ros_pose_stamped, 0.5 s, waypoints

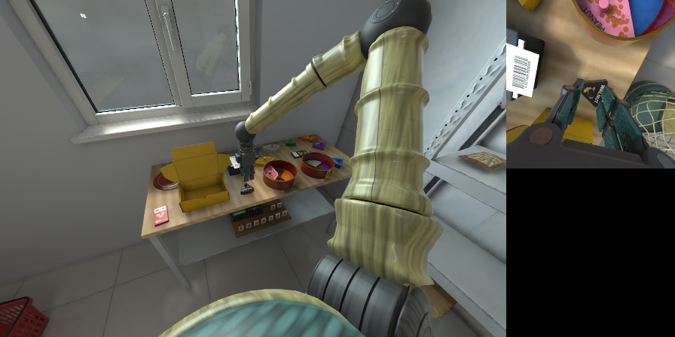R 631 -419 98, 0 -1 -100, -97 25 0, 33. Base. Camera 118 -53 638, 61 -48 -62, -62 -79 0
pose: {position: {x: 0.6307, y: -0.4192, z: 0.0975}, orientation: {x: 0.614, y: -0.789, z: 0.005, w: 0.003}}
gripper: {position: 0.0333}
base: {forward: 0.0000, left: 0.0000, turn_left: 0.000}

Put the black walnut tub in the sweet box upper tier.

pose: {position: {x: 0.6317, y: -0.4090, z: 0.0899}, orientation: {x: 0.622, y: -0.783, z: 0.000, w: 0.000}}
base: {forward: 0.0001, left: 0.0000, turn_left: 0.000}
